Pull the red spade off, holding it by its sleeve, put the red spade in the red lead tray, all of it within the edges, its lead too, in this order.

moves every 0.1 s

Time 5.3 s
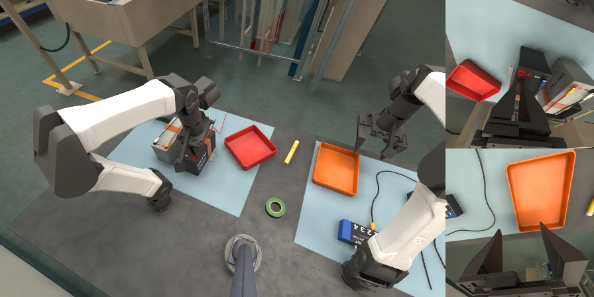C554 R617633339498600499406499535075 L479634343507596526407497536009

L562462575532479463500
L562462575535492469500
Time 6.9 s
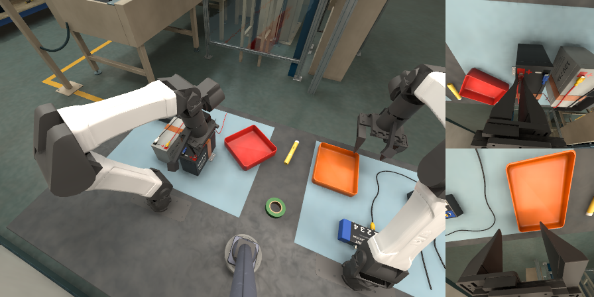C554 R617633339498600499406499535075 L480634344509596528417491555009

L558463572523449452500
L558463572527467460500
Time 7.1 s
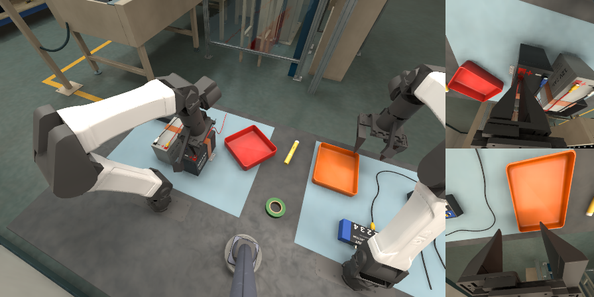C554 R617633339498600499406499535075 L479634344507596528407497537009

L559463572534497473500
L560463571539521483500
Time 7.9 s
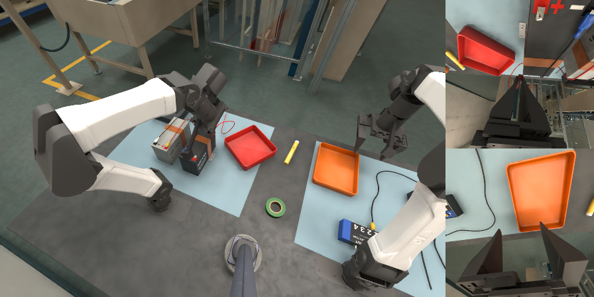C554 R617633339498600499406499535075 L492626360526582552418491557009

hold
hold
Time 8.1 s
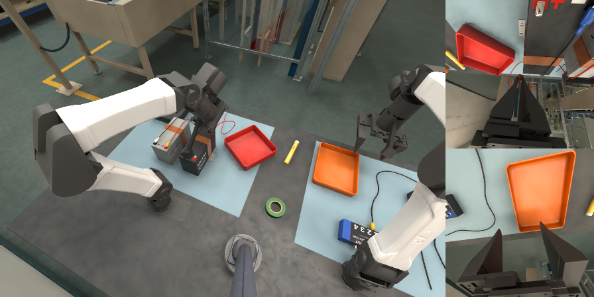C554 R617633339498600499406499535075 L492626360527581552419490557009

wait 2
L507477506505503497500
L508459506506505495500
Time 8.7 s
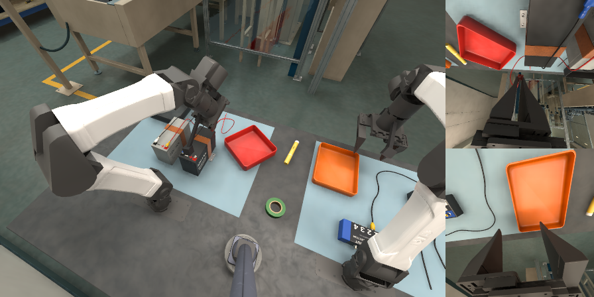C554 R617633339498600499406499535075 L494619362530578555419490558009

L504416499504509493500
L502419494502509495500
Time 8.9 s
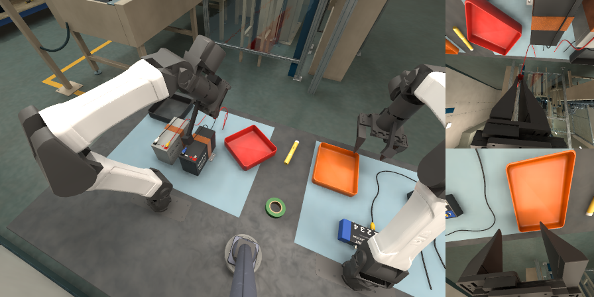C554 R617633339498600499406499535075 L496605364537572558420493560009

L504425489499509497500
L508432486498509498500
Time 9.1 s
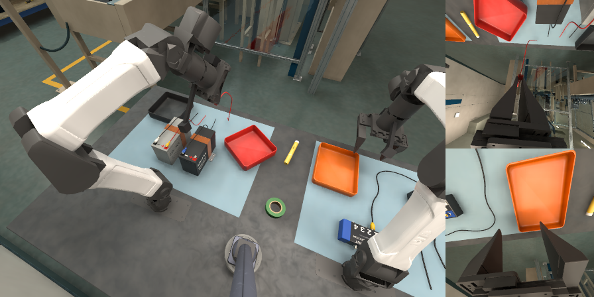C554 R617633339498600499406499535075 L497592364542568560422494562009

L513440484498509499500
L518448481498509499500
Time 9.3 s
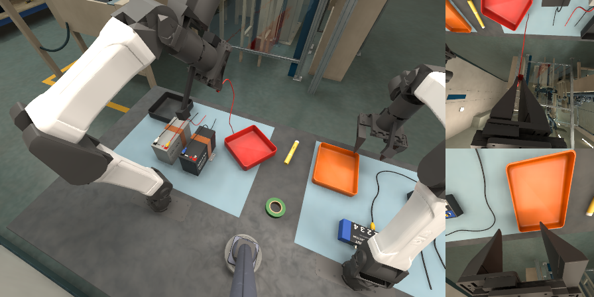C554 R617633339498600499406499535075 L500581364546565560423496564009

L524460478498509499500
L528471477497509498500
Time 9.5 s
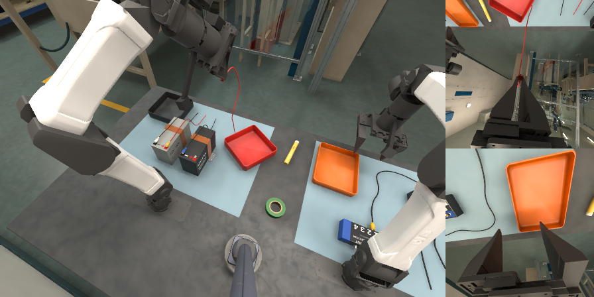C554 R617633339498600499406499535075 L504572362551563558427496568009

L531481478497507497500
L532488480498505497500
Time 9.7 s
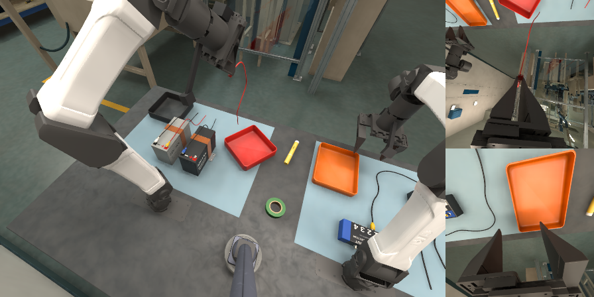C554 R617633339498600499406499535075 L508568359555562555431498572009

L531494483499503498500
L528498486
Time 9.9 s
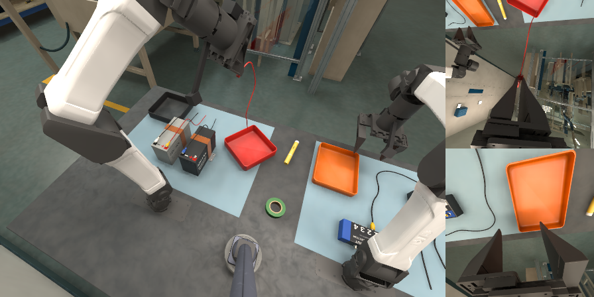C554 R617633339498600499406499535075 L513567356559561553433499575009

L524499490
L521499493
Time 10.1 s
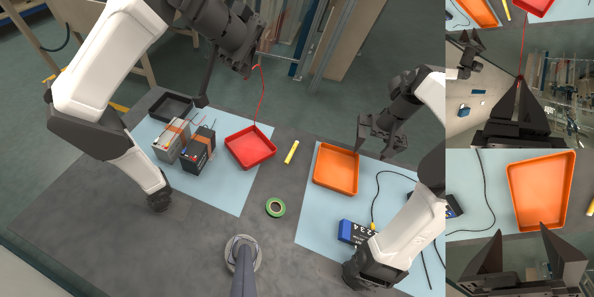C554 R617633339498600499406499535075 L517567354559562552435499576009

L517499495
L512499497
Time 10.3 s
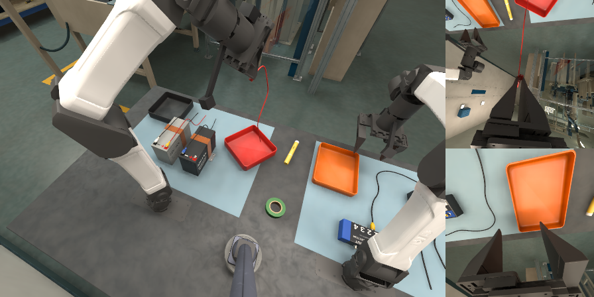C554 R617633339498600499406499535075 L520567353559562552435499576009

L507499498
hold
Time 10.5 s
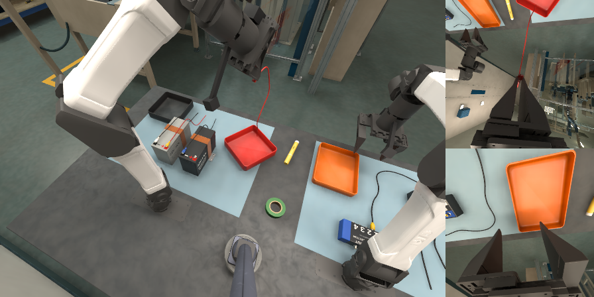C554 R617633339498600499406499535075 L522567353559562552434500575009

hold
hold
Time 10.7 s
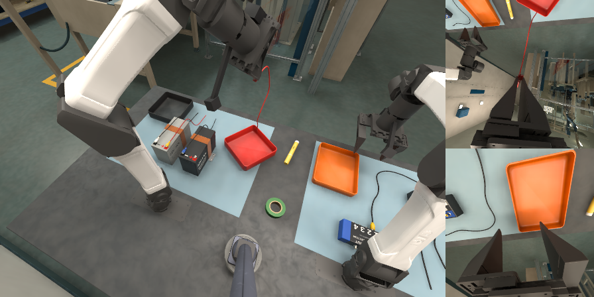C554 R617633339498600499406499535075 L522567353559561553433500575009

hold
hold
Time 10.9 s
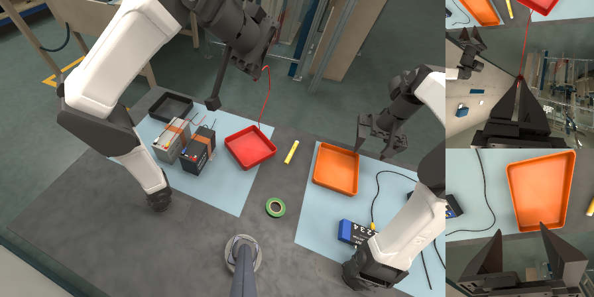C554 R617633339498600499406499535075 L522567353559561553433500574009

hold
hold
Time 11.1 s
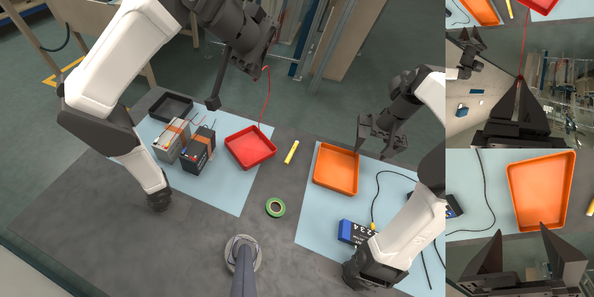C554 R617633339498600499406499535075 L522567353559561553433500574009

hold
hold
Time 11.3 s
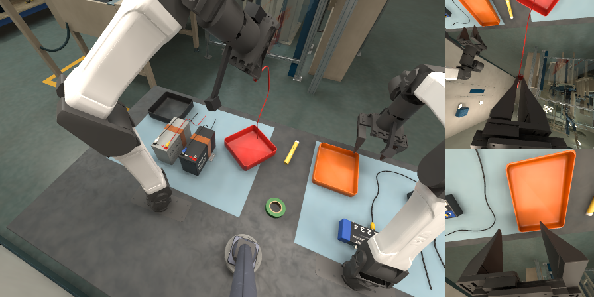C554 R617633339498600499406499535075 L522567353559561553433500574009

hold
hold
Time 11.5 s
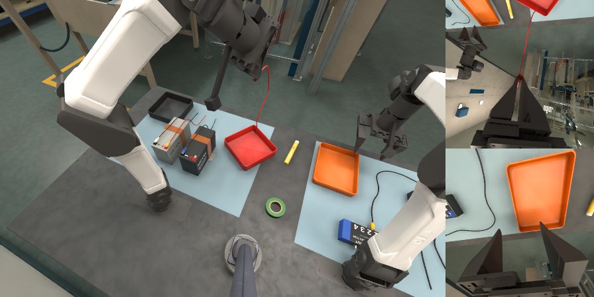C554 R617633339498600499406499535075 L522567353559561553433500574009

hold
hold
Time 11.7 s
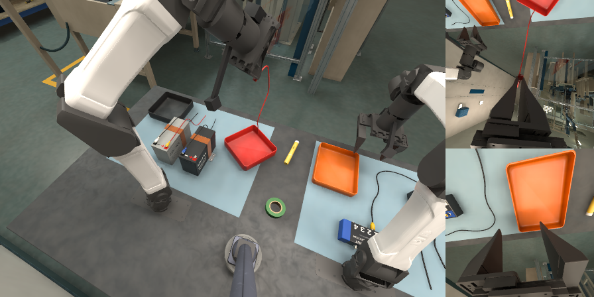C554 R617633339498600499406499535075 L522567353559561553433500574009

hold
hold
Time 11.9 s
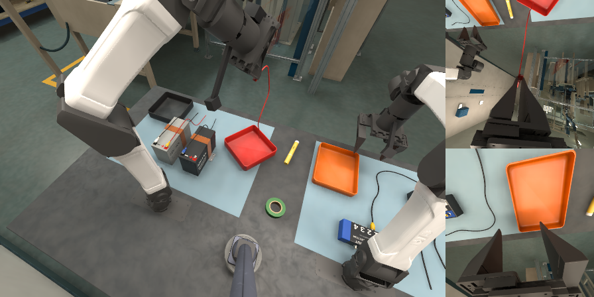C554 R617633339498600499406499535075 L522567353559561553433500574009

hold
hold
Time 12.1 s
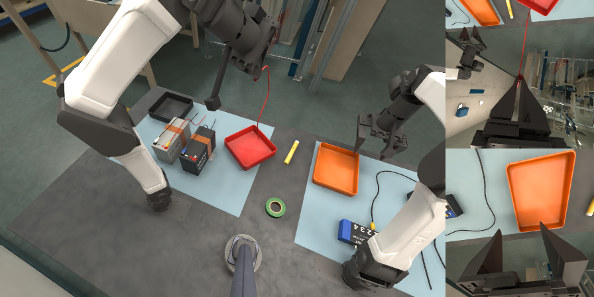C554 R617633339498600499406499535075 L522567353559561553433500574009

hold
hold
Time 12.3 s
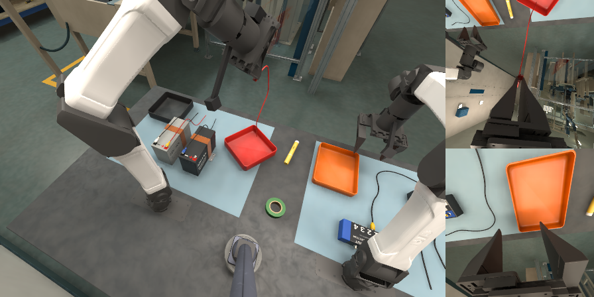C554 R617633339498600499406499535075 L522567353559561553433500574009

hold
hold
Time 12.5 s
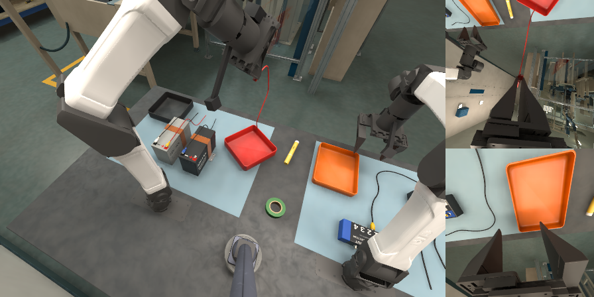C554 R617633339498600499406499535075 L522567353559561553433500574009

hold
hold
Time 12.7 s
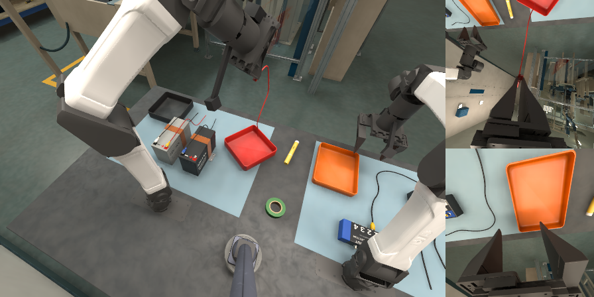C554 R617633339498600499406499535075 L522567353559561553433500574009

hold
hold
L502515499496499503500
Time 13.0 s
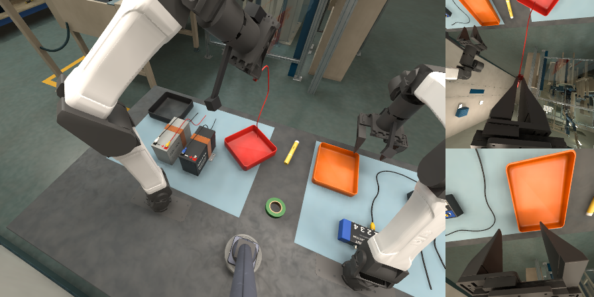C554 R617633339498600499406499535075 L522567353559561553433500574009

L502531500494499506500
L504551501491499509500
